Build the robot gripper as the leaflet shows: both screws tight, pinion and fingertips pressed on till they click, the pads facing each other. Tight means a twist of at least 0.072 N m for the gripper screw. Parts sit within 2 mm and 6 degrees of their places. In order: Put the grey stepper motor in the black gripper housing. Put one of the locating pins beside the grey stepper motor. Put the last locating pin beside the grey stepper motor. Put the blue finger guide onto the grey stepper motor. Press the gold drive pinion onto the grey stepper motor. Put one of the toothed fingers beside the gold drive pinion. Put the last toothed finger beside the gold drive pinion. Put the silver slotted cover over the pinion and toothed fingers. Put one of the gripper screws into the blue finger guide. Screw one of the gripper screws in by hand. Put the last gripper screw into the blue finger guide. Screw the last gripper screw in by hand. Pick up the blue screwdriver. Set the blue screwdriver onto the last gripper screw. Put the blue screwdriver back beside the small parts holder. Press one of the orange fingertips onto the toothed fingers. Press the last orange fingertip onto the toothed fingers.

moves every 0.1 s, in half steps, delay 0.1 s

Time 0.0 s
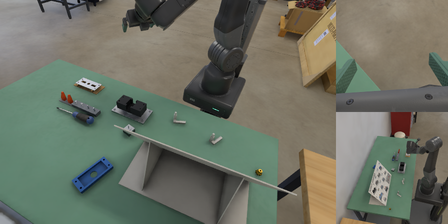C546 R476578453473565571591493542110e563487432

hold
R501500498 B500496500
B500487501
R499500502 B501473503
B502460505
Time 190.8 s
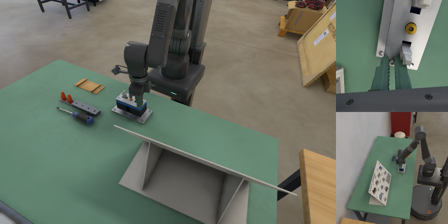C546 R483634388500600500514500599007e510494425

R502498501500546500500
R502498501500588500500
R502498501500608500500
R502498501500612500500
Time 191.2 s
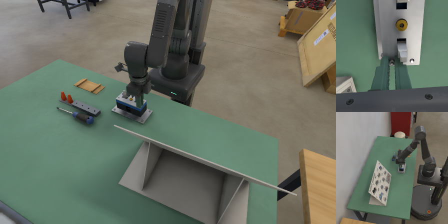C546 R483634389500600500555500583007e511494425

R502498501500612500500
R500498500498612499500
R500498500498612499500
R500498500500604500510
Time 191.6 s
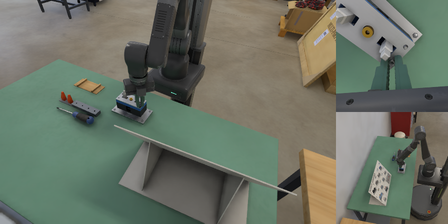C546 R483634389500600500599500515007e510494425

R500498500500564500505
hold
R502498501500504500500
R500500503
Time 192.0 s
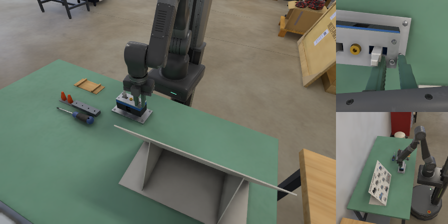C546 R483634388500600500597500476012e511494425

hold
R500500503500492500500
R502498501500452500500
R500498500500412500500
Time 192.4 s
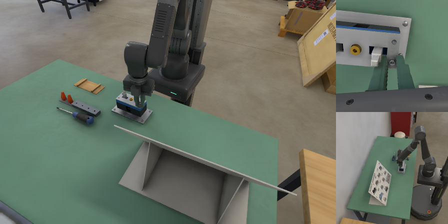C546 R483634389500600500598500482012e511494425

R500500500500392500500
R499500502500388500500
R500500503500388500500
R500498503500388500500
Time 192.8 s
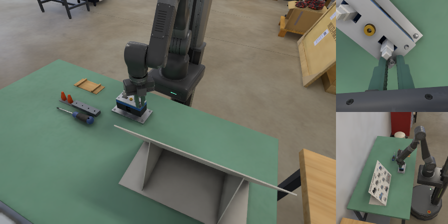C546 R483634388500600500582500558012e510494425

R502498501500388500500
R500498500500396500487
R500500500500436500500
R499500502500476500500
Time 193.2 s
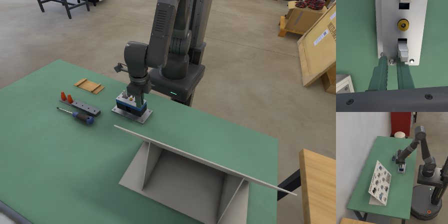C546 R483633388500600500518500598012e510494425

hold
R500500500499508502500
R500500500499548502500
R500500500498590499500
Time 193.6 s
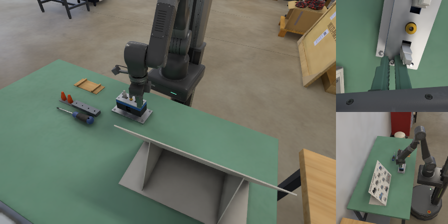C546 R483634388499600500520500598007e511494425

R500500500498608499500
R500500500500610500500
R500500500500612500500
R500500500500612500500
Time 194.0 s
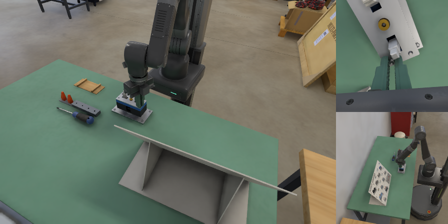C546 R483634389500600500584500554007e510494425

R500500500500612500500
R500498500498604499510
R500498500498566499505
R500498500500524500500
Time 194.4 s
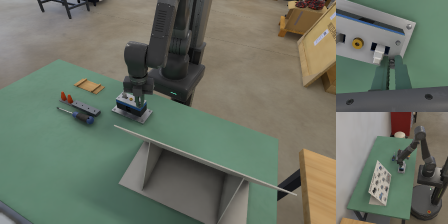C546 R483634389500600500598500480007e510494425

hold
R500500503
R500500503
hold
hold
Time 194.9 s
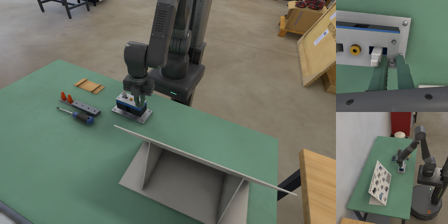C546 R483634388500600500597500476012e510494425

R502500501500454500500
R500500503500406500500
R500500503500390500500
R500498500500388500500
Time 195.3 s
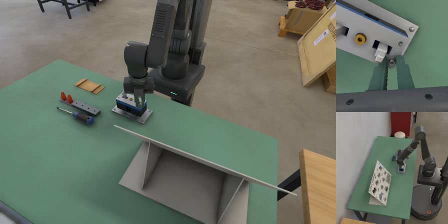C546 R483634389500600500596500529012e510494425

R500498500500388500500
R499500502499388502500
R500500503499388502500
R502498501500396500487
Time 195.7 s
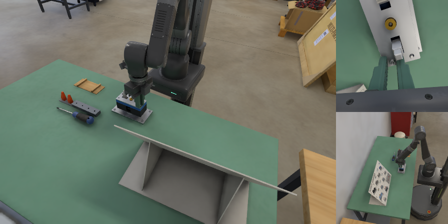C546 R483634389500600500542501591012e510494425

R500498500500434500500
hold
hold
hold
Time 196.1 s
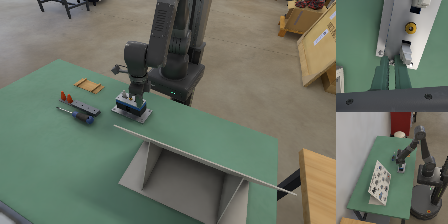C546 R483634388500600500514500599007e510494425

R502500501500500500500
R502500501500508500500
R502500501500546500500
R502500501500588500500
R502500501500608500500
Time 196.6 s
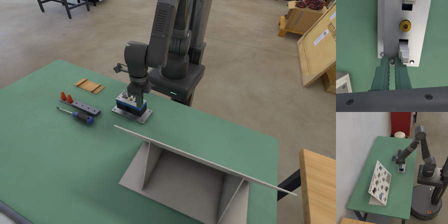C546 R483634389499600500546500589007e511494425

R500500500500612500500
R500500500498612499500
R500500500498612499500
R500500500500612500500
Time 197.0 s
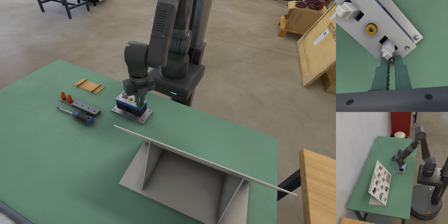C546 R483634389500600500597500525007e510494425

R500500500500604500510
R500500500498564499505
R500500500498524499500
R500500503500504500500
